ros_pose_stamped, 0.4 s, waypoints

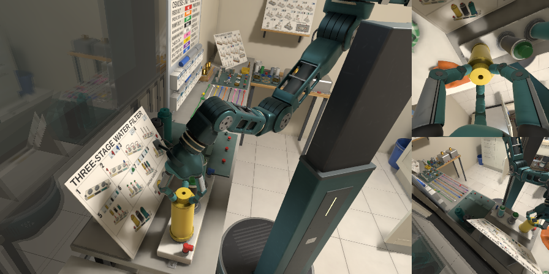R -133 541 201, 0 0 -100, 14 -99 0, 39, tips 0 -27 152, 24 14 153, -24 14 153. Base. Camera -564 664 697, 77 -30 -56, -31 -95 9
pose: {position: {x: -0.1334, y: 0.5407, z: 0.2015}, orientation: {x: -0.998, y: -0.070, z: 0.001, w: 0.000}}
gripper: {position: 0.0388}
thumb: {thumb_x: 0.0000, thumb_y: -0.0275, thumb_z: 0.1522}
index: {index_x: 0.0238, index_y: 0.0138, index_z: 0.1527}
middle: {middle_x: -0.0243, middle_y: 0.0140, middle_z: 0.1528}
base: {forward: 0.0000, left: 0.0000, turn_left: 0.000}

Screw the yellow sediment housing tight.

pose: {position: {x: -0.1333, y: 0.5403, z: 0.2001}, orientation: {x: -0.953, y: 0.304, z: 0.000, w: -0.002}}
gripper: {position: 0.0197}
thumb: {thumb_x: 0.0000, thumb_y: -0.0116, thumb_z: 0.1457}
index: {index_x: 0.0026, index_y: 0.0010, index_z: 0.1418}
middle: {middle_x: -0.0027, middle_y: 0.0011, middle_z: 0.1415}
